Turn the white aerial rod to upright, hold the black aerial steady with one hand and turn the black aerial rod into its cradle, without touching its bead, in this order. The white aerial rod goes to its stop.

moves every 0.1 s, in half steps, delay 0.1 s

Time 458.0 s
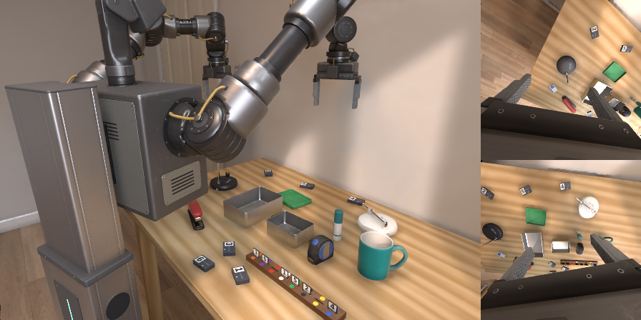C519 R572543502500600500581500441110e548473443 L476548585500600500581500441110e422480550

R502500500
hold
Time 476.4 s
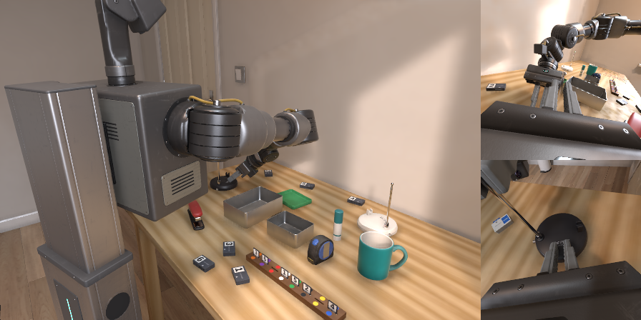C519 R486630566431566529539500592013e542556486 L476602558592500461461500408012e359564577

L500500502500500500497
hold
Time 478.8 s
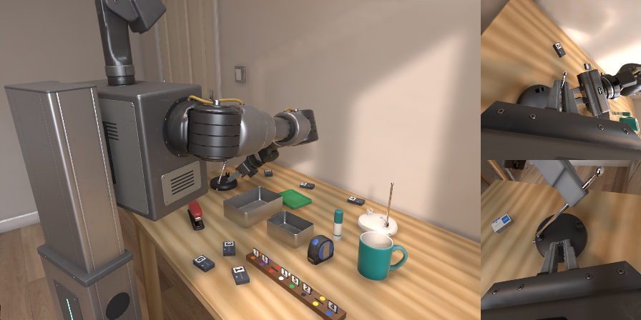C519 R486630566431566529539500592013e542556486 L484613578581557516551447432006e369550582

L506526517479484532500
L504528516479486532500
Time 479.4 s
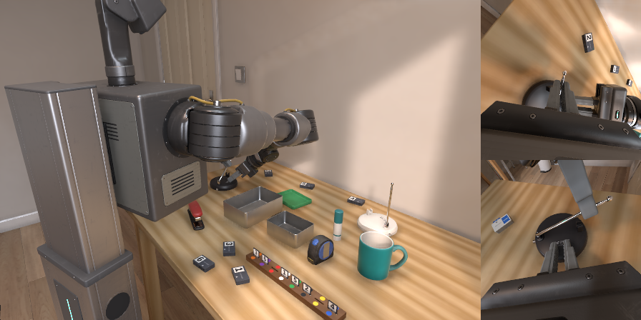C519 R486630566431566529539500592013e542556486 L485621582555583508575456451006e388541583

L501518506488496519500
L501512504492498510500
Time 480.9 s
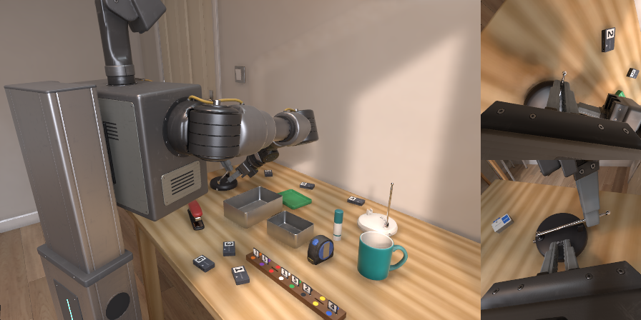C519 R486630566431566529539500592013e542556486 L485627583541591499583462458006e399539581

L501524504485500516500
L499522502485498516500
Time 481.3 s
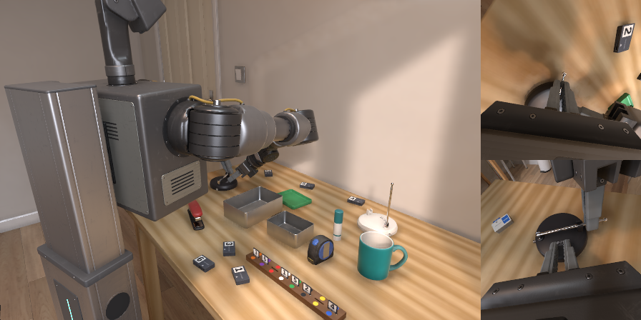C519 R486630566431566529539500592013e542556486 L485630583532594490586467462006e406541579

L498512500
hold
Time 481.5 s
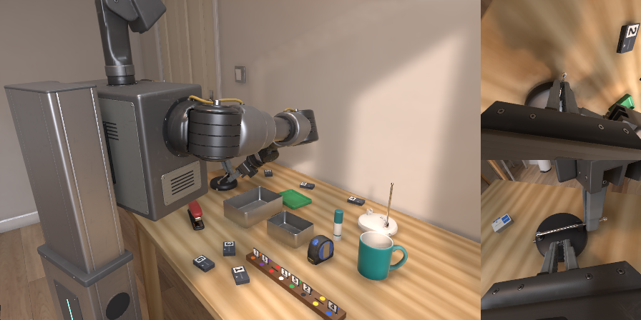C519 R486630566431566529539500592013e542556486 L485631583530595489587468463006e409541579

L498508500
hold
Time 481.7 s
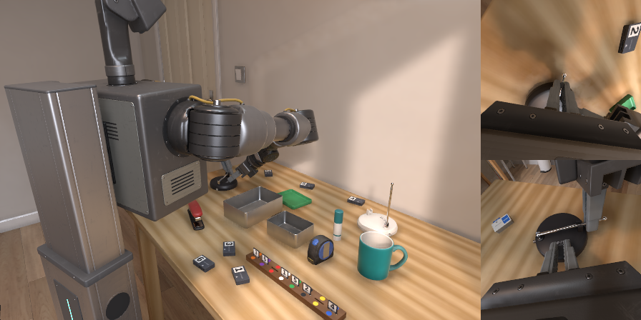C519 R486630566431566529539500592013e542556486 L485631583529595488587469463006e409541579

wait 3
L500504500498500500522
hold
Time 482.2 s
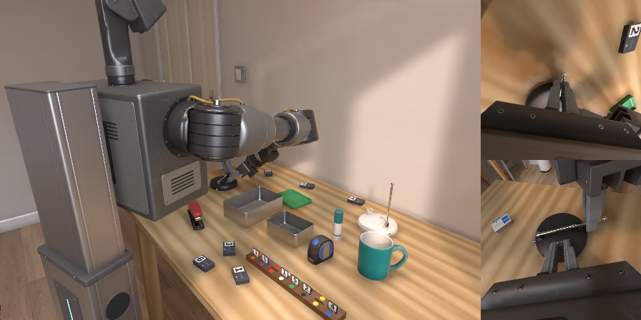C519 R486630566431566529539500592013e542556486 L485631583529595488587469463006e409541578

hold
hold
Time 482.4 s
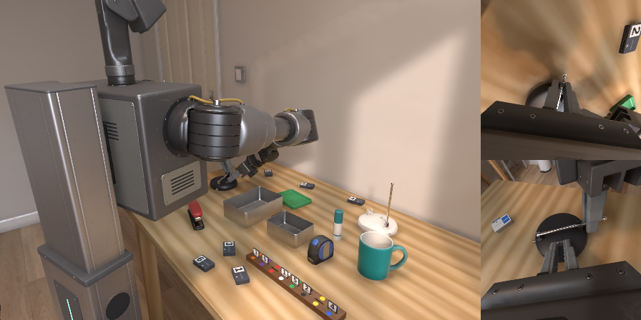C519 R486630566431566529539500592013e542556486 L485632583529595488587468463018e409541578

hold
hold
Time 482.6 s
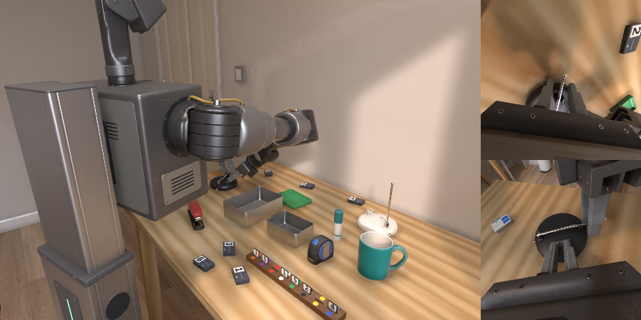C519 R486630566431566529539500592013e542556486 L485632584529595488587468463028e409541578

L498494500
L494482501
R500500498 L488462501
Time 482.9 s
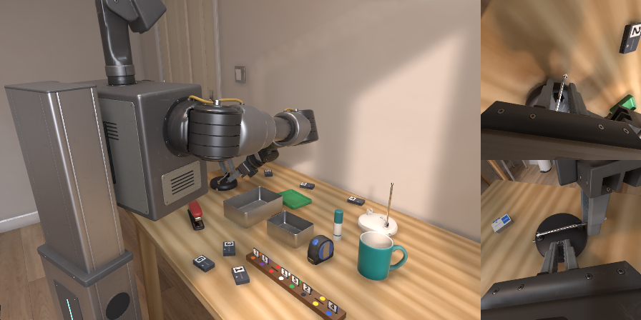C519 R486630566431566529539500592013e542556486 L485632583529595488587469463028e409541578

R499488496 L482440500
R502468493 L476426496e467444508
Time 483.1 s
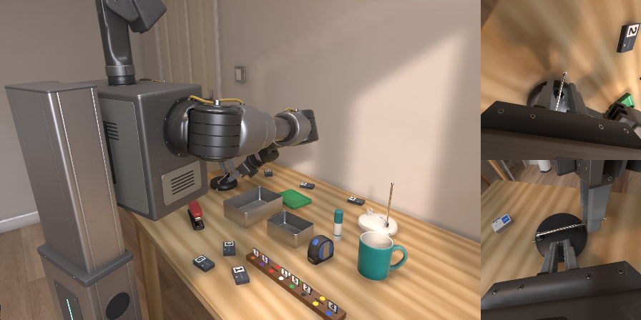C519 R486630566431566529539500592013e542556486 L484628584529595488587468463028e408539579

R505444486 L474418488e465442507
R508432475 L476420477e466446504
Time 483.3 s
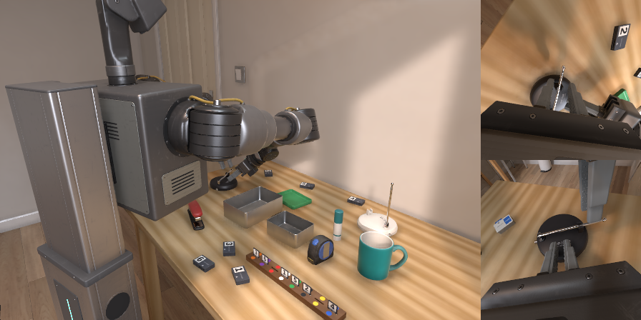C519 R486627565431567529539500592013e543554486 L482621584529595488587468463028e404534580

R508426467 L478424470
R513430462e545450464 L480436470
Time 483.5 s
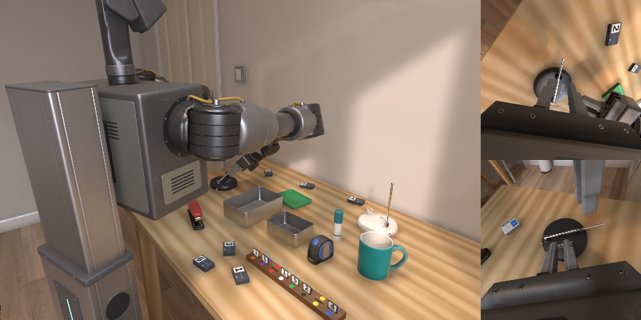C519 R486621563431567529539500592013e547550484 L479613582529595488587468463028e401529580

R513432460e543452465 L486454475
R511444462e535460467 L491472482
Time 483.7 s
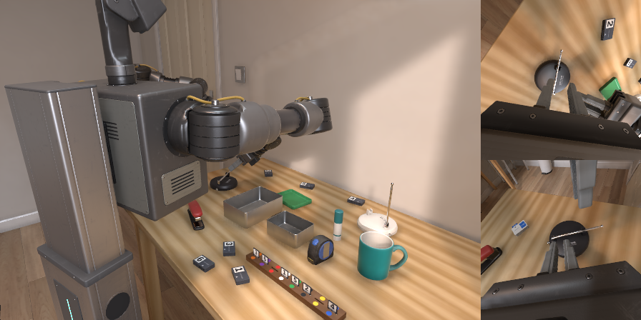C519 R488614560432567529539500592013e551545480 L477606579529595488587468463028e397525581

R507458471
R505476480
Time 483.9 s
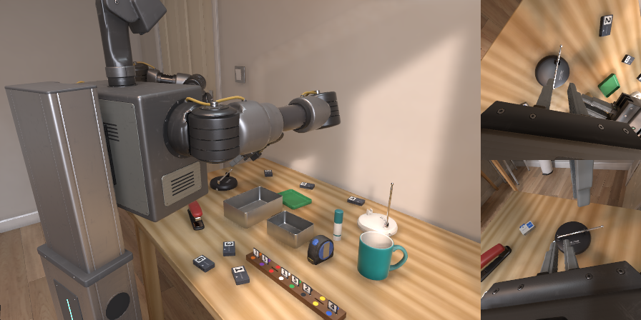C519 R489608556432567529539500592013e555541476 L476603576529595488587468463028e396523581

hold
hold
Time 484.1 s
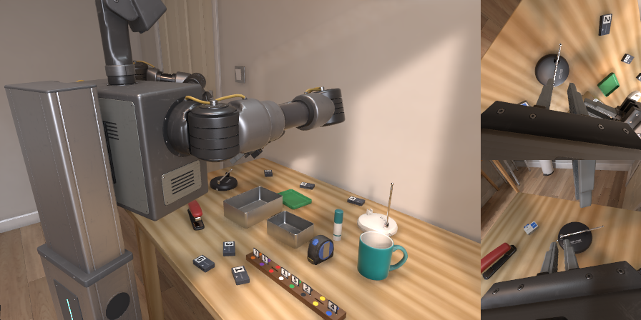C519 R489605553432567529539500592013e557539475 L476603576529595488587468463028e396522581

hold
R500500500
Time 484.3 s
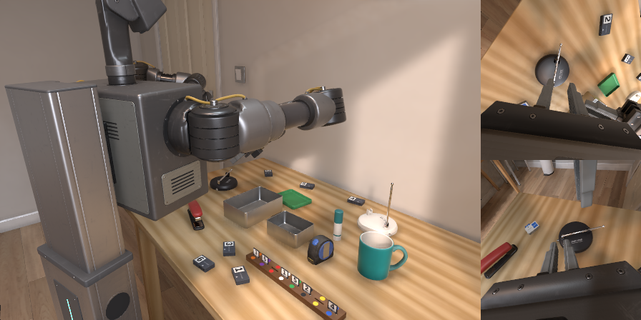C519 R490604553431567529539500592013e557539474 L476603576529595488587468463028e396522581

hold
hold
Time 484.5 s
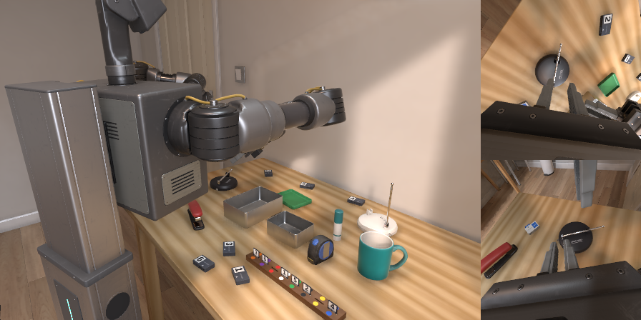C519 R490604553431567529539500592013e557539474 L476603576529595488587468463028e396522581

hold
hold
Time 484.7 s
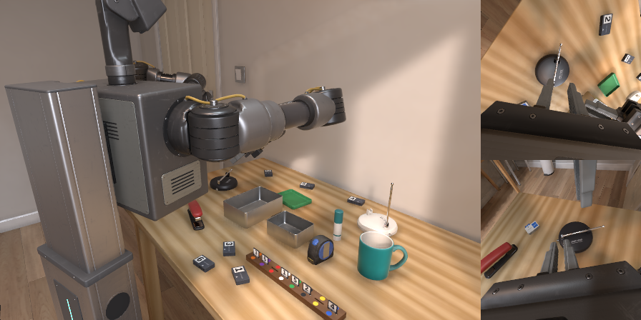C519 R490604553431567529539500592013e557539474 L476603576529595488587468463028e396522581

hold
hold
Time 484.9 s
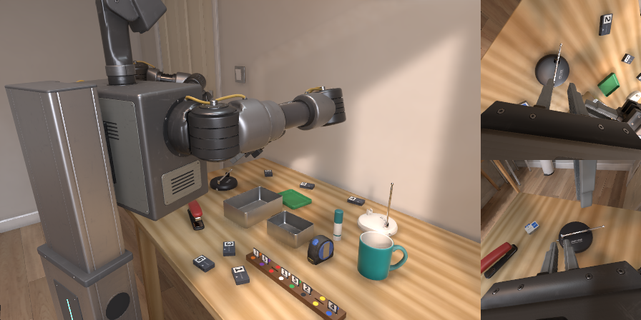C519 R490605553431567529539500592013e557539474 L476603576529595488587468463028e396522581

hold
hold
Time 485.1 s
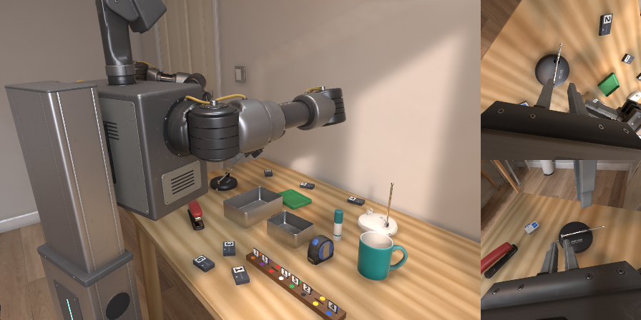C519 R490605553431567529539500592013e557539474 L476603576529595488587468463028e396522581

done
